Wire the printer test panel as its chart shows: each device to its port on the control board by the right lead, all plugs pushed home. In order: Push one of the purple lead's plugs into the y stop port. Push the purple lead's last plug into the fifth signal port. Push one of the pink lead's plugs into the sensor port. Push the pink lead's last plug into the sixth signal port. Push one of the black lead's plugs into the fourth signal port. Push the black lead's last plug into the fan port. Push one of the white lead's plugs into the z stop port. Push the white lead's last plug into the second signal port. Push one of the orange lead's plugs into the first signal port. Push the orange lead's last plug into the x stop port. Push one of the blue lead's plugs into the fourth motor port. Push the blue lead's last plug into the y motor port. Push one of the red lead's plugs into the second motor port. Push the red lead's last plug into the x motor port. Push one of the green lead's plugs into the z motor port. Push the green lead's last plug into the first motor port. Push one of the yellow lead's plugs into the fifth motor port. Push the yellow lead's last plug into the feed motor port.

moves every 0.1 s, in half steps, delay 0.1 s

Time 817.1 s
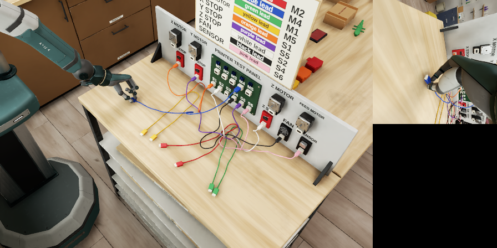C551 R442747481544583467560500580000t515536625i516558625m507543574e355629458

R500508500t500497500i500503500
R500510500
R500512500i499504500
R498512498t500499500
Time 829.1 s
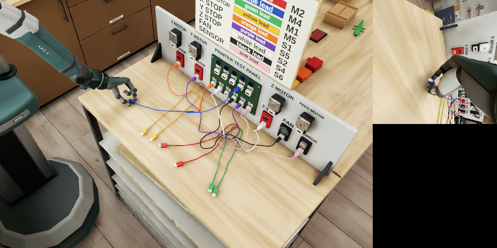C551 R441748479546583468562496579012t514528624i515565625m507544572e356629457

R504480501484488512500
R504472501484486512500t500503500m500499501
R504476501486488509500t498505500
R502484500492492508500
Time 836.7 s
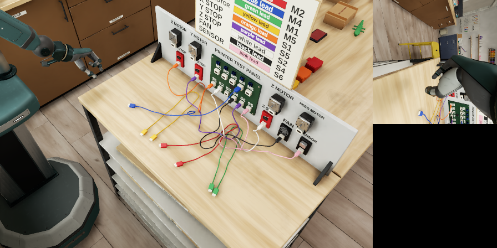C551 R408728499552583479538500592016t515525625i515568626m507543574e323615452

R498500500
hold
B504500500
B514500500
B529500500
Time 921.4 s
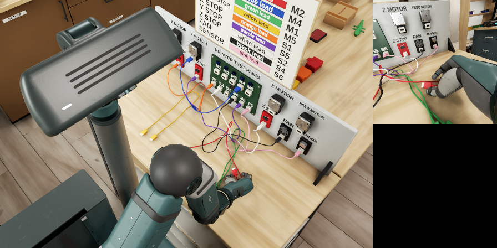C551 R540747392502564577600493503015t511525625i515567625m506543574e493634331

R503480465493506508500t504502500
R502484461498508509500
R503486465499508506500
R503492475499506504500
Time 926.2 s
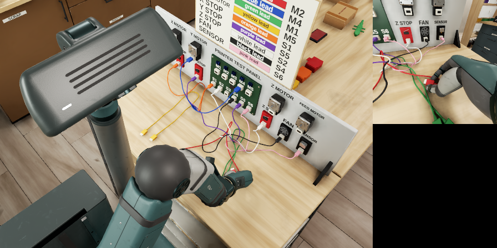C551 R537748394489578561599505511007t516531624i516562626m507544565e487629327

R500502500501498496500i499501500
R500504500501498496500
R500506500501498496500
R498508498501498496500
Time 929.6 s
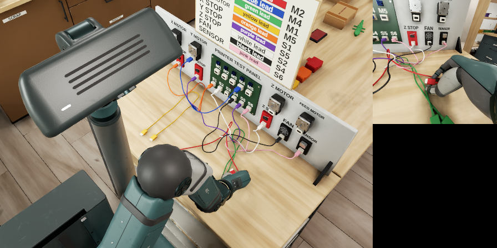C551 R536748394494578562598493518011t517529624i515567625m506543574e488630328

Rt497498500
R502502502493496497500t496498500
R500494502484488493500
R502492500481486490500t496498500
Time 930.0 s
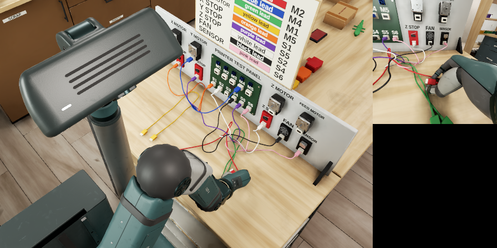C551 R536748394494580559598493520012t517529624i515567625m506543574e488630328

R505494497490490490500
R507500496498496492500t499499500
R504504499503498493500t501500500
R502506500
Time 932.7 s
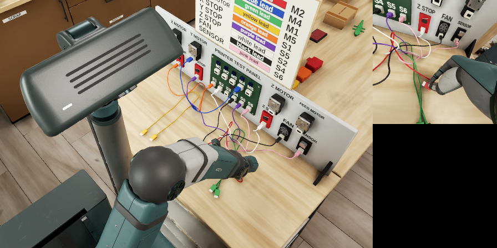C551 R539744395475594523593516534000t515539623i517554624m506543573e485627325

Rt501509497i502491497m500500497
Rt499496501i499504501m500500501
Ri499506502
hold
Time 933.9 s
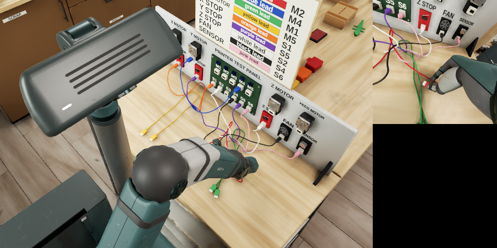C551 R539746395473594522592519533000t515536625i516558626m506543574e487628326

R502506502500502502500
hold
R500506500
hold
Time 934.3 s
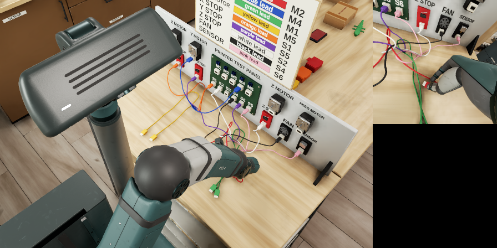C551 R540746395472594521593521532001t515535625i516558626m506543574e487629327

Rt501501499
hold
Rt501502499
Rt501500500i500502500
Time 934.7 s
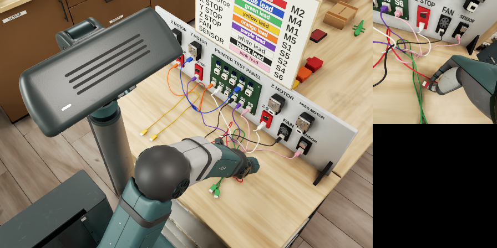C551 R540746395472594521593521532001t515534624i516558626m506543574e487629327

R502506500500498498500
R504506501501496496500t501498500i499504500
R507506503503496493500t500498500
R505506503503494493500t500497500i499504500
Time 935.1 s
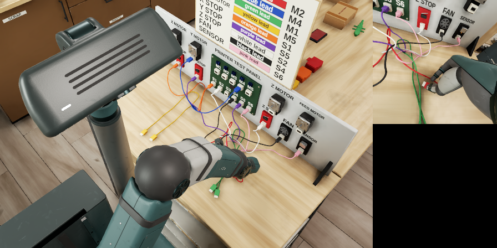C551 R540746396473594521592519533005t515532624i516560625m506543574e487629327

R504506501503494493500t501498499
R504506501503496493500t501497499i500505500
R504506501503496495500
R504504501503498495500t500498500i500504500
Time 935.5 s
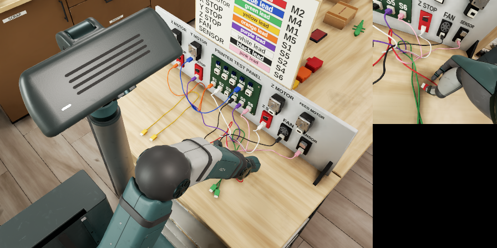C551 R541746396476595522592515536011t515527624i515563625m506544574e488629327

R504504501501498496500
R504504501501498496500t500499500i500503500
R504506501501498496500
R504506501t500499500i500504500
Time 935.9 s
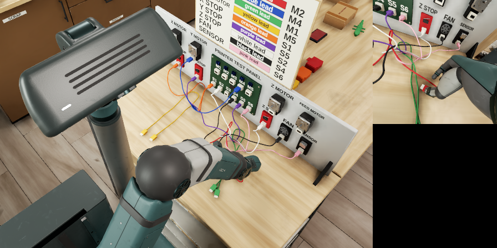C551 R542746397479595523592511538018t515523624i516567625m506544574e488629327

R504506501502498498500
R507506503t500499500i500504500
R506506501502498498500
R506506501t500500499i500503500
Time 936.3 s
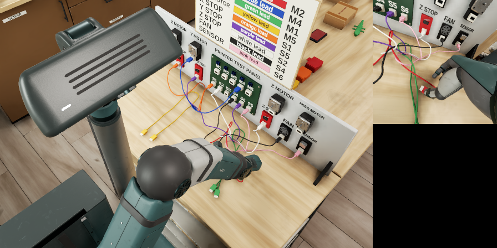C551 R543746397480595523592510539023t515519624i516571625m506544574e488629327

R504506501502500498500
R504506501502500498500t500500499i500503500
R506506501502500498500t500501500
R506506501502500498500
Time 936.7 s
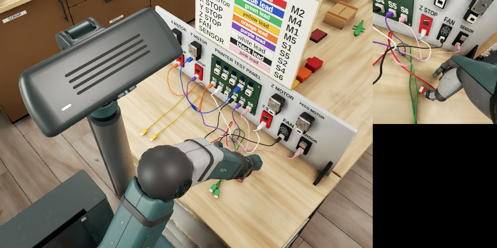C551 R544746398481595523591509540028t515516624i516574625m506544574e488630327

hold
R502506500502500498500t500503501
hold
R502506498
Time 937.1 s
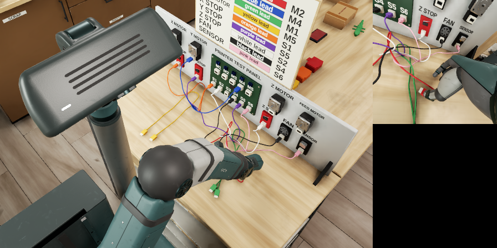C551 R545746398481595524591508540029t515515624i516575625m506544574e489630327

Rt500504500
Rt500505500
Rt500503500
R499506496504504499500t500506499i500495499m500500499
R498504492508508500500t501511499i501491499m500500497
R496504493506508501500t501515497i501486497
R497504495t501513498i501490498m500500497
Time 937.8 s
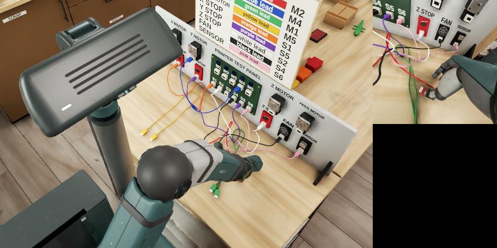C551 R544746397482594527593507537021t515521624i516569625m506544572e488629327

R497504497t500512498i500490498m500500497
R495502497t500506499i500496500m500500497
R495502497500500500500t499507498i500494499m500500497
R495502497t499504500i500497500m500500497
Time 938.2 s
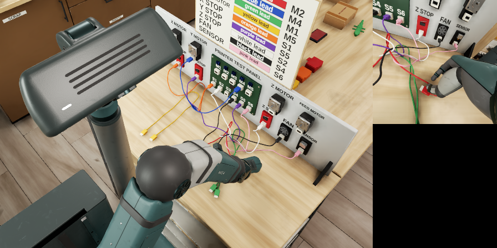C551 R543746397482594528593507536004t517532622i516559623m506544569e488629327

R495500497498500502500t500506499i501495499m500500497
R493500497t499503500i500498500m500500497
R494500499498500502500t500505499i501495499m500500497
R496500499498500502500t500502500i500498500
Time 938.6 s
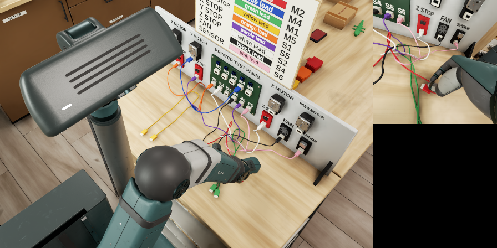C551 R542746396480594527593509536000t516539621i517555622m507543565e487629326

R496500499497500503500t500504499i500495499m500501498
R496500499497500503500t500502500i500498500
R496500499495500505500t500500501i500499501m500501498
R496500499495500505500t499494502i499505502m500501499
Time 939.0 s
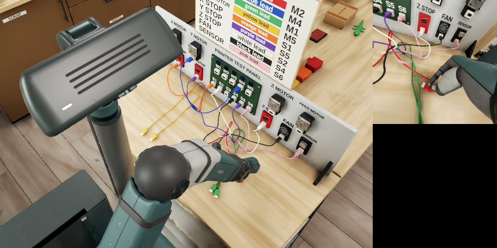C551 R541746396478594525593512536000t516541621i517553623m507544563e487628326

R496500499493498506500t499494502i499506502m500499512
R498500500492498508500t499499501i499501500m500499511
R500502500490498508500t500506499i501494498m500499506
R500504500488498511500t501512497i502488496m500500497
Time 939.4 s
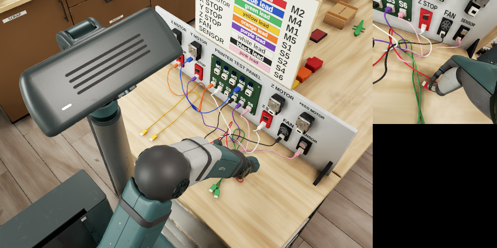C551 R540746395473594519592518535000t516537623i516557624m507543572e487629327

R500502502486498511500t501511496m500500497
R501502504485498514500i501492497m500500497
R503502503485498514500t500509497m500500497
R503504503485496514500t500505498i501495498
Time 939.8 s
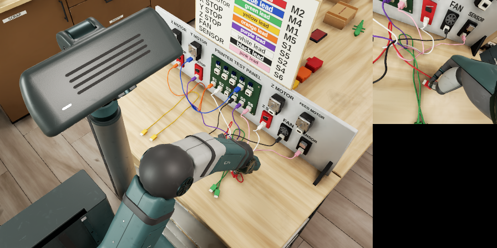C551 R540747395466594511589528534000t516542622i517552623m507543568e489631328

R502502502485496514500t499496502i499505502m499500507
R502502502485496514500t500500501i500501501m499500506
R502502502488496511500m500501502
R500502502491496506500t499496501i499504501m500500502
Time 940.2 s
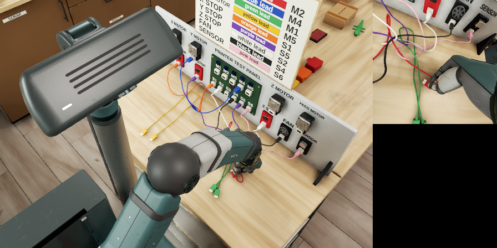C551 R540747396456590498585542532000t516540623i517554624m506543572e492634332

R500502500497498503500t499494501m500500502
Rt499493501m500500502
Rt499495501m500500502
Ri500502501m500500501
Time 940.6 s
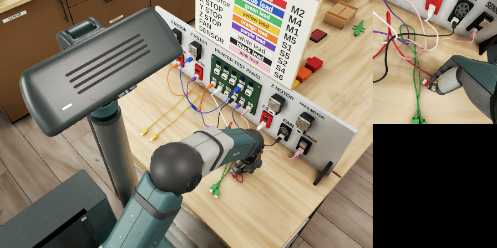C551 R540747396455589495584544532001t515535624i516557625m506543573e493636333

hold
R500500500
Rt500501500
Ri499503501
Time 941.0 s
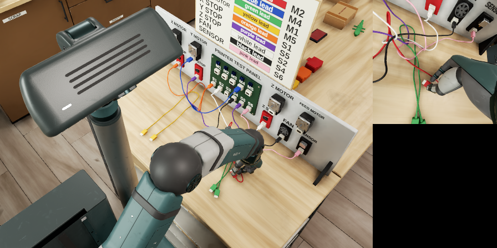C551 R540747395455589495584544532003t515533625i516557625m506543574e493636333

R500502500503502497500i499505501
R502502500508504492500i499506501
R502502500512504489500t501498500i499509501
R502502500512504489500t501498499
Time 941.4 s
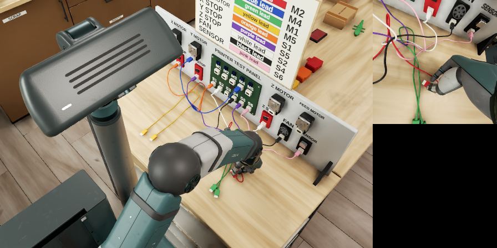C551 R541747396458591499585540533003t515533625i516558625m506543574e492635332

R502502500512502489500t501496499i498511500
R504500499512502489500t500496499i498511500
R504500499510502492500t500495500i498513501
R504502499509502494500t500498500
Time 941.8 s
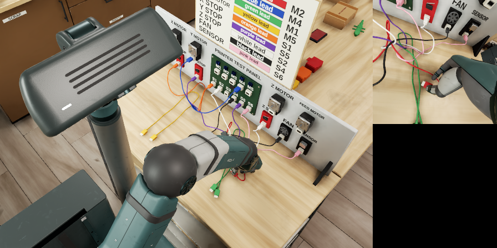C551 R541747396464593507588532534009t515530624i515563625m506543574e490632330

R504502499507502494500t500498501i499510501
R504502499505502495500i499510501
R504504499505500495500t500497500i499512500
R504504501505500495500t500498500i499510501
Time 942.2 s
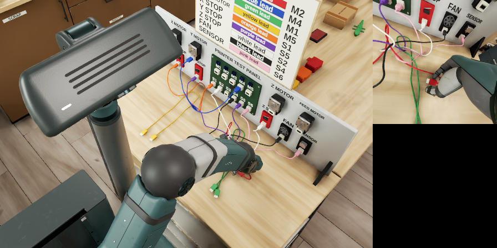C551 R542747396468594513590526535015t515527625i515569625m506543574e490631329

R504502501505502495500t500497500i499512501
R502504502505502497500
R502504502503500497500t500496500i499510501
R504504501503500497500t500497500
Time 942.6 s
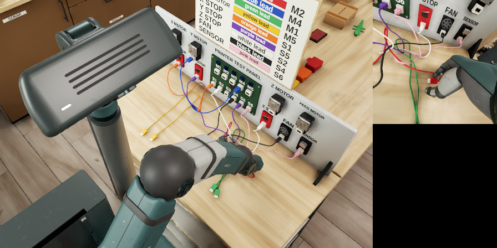C551 R543747396472594517591521535020t515524625i515573625m506543574e489631328

R504504501503500497500t500496500i499510500
R502504502503500497500i500509500
R504504501503500497500t500497500i500510500
R504506501
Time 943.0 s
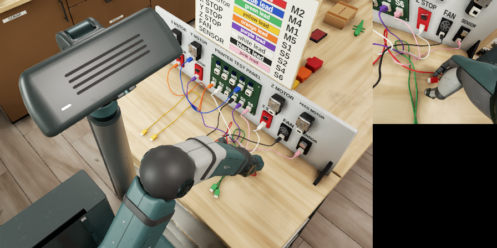C551 R544747397475595519592517536027t515520625i515579625m506543574e489630328

R504504501502502500500t500496500i500507500
R503504503502502500500
R503504503502500500500i500505500
Ri500503500
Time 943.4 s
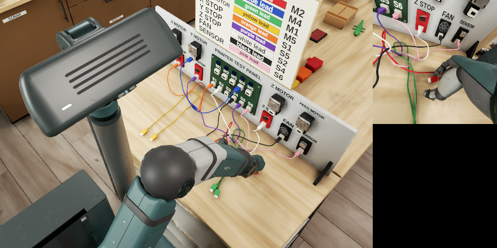C551 R545747397476595521592516535032t515517625i515582625m506543574e490631328

R500504500500500500500i500501500
hold
Ri499500500
Ri499499500
R498504500i499498500
R498496500i500497501
R498480498i500496501
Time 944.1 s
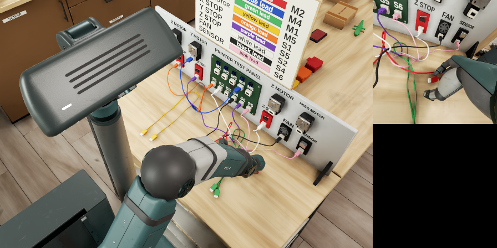C551 R546747397476595521592515536032t515516625i515582625m506543574e490631328

R502470500497494497500t500512500i500489500
R506470499492480492500i500487500
R512480499486466483500t500511500i500486500
R516488501480452476500t500511500i501486500
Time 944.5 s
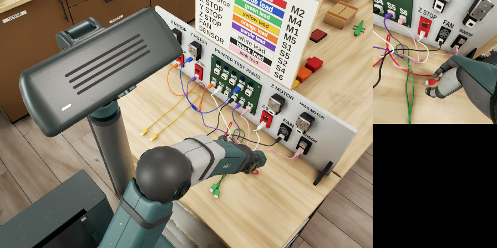C551 R546741397479597515589513544017t515525625i515570626m506543574e488629326

R516492501478446472500t500504500i500496499
R516494499478444472500t501506499i501492498m500500499
R514496499480452476500t500504500i500496500m500501500
R510498498486466481500t501503499i501496499m500500499
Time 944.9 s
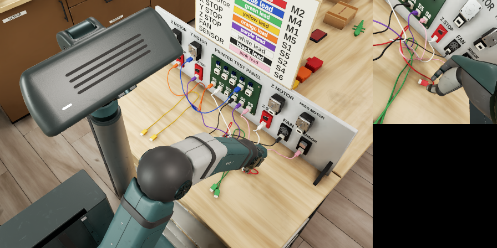C551 R551740396497600495568506573004t515533624i516560625m506543574e488629326

R504500499492480490500t501508497i502492497m500500498
Rt500502499i500498499m500500501
R500500500t500506499i500494499m500500499
R500500500500500500500t501509498i501491498m500500497
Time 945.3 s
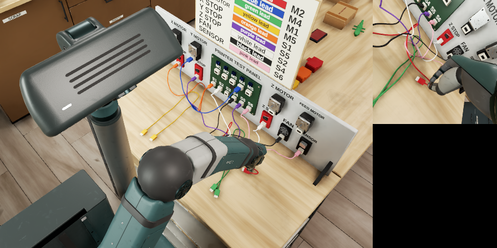C551 R552740396505599490559505581000t516538623i517554624m506544573e489629327

Rt501512496i502488496m500500497
Rt500497501i500503501m500500502
Rt499496502i499506502m500500502
Ri499506502m500500502
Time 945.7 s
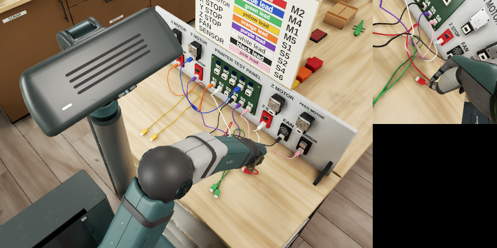C551 R552740396505599490559505581000t516540623i517552624m506544572e489629327

Rm500500501
hold
hold
R494506501500494498500
R486512503497490495500
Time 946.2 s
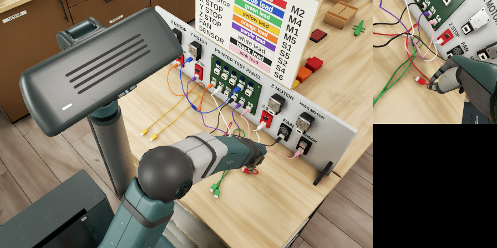C551 R552740396505599490559505581000t515536625i516557626m506544574e489629327

R482514504497488495500
R484512503497490495500
R490508502
hold
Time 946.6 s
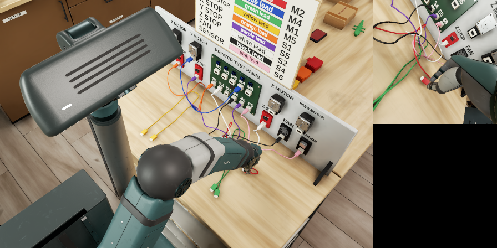C551 R550742396508599489553505584000t515536625i516557626m506544574e488630328

R498500500500498500500
hold
R500500500500500500500
hold
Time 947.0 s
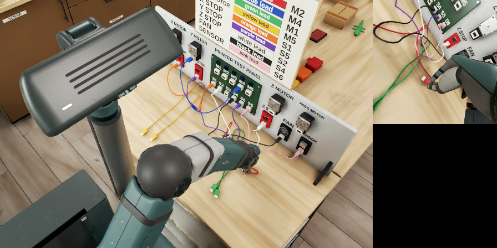C551 R549743397510599488552505586000t515536625i516557626m506544574e488630328

hold
R500502500
R500504500
R500506500
R500506500
R500504502
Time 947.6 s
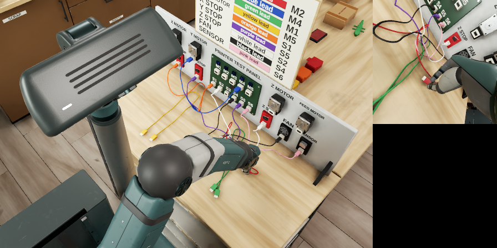C551 R549744397509599488552505585000t515536625i516557626m506544574e488630328

R501504504
R503504503
R503506503
R503506503
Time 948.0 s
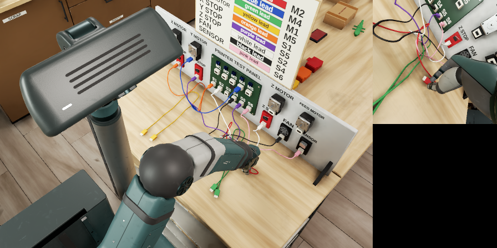C551 R549745397509599489552505586000t515536625i516557626m506544574e489631329

R501506504
R501504504
hold
R500502500i500501500
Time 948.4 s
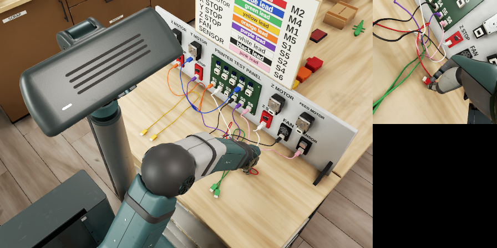C551 R550746398509599489552505586000t515536625i516556626m506544574e490632330

hold
hold
R500502500495502507500
R500502502490504512500t500497500i499505500
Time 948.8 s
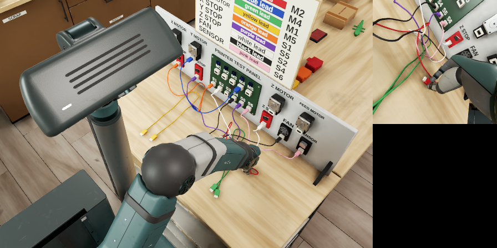C551 R550746398509599489552505586000t515536625i516556625m506544574e490632330

R500502500492502510500i499505500
Ri499506500
R497500497500500500500
R497500497503500497500
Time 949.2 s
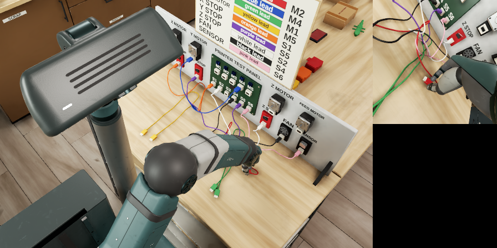C551 R549746398504599484552512584003t515534625i516560625m506544574e491633331

hold
R500500500503500497500i500499500
Ri500498500
hold
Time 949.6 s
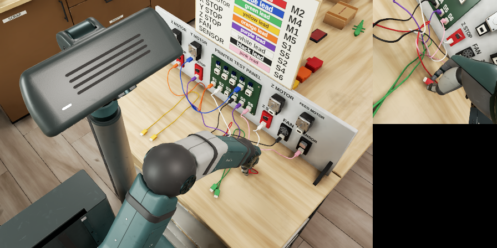C551 R549746398505599486553510584005t515534625i515562625m506544574e490632330

hold
hold
hold
R500500498
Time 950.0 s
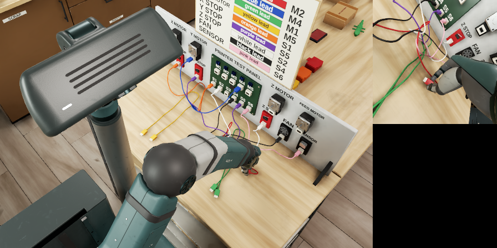C551 R549746398506599486553509585004t515534625i515561625m506544574e490632330

hold
hold
hold
hold
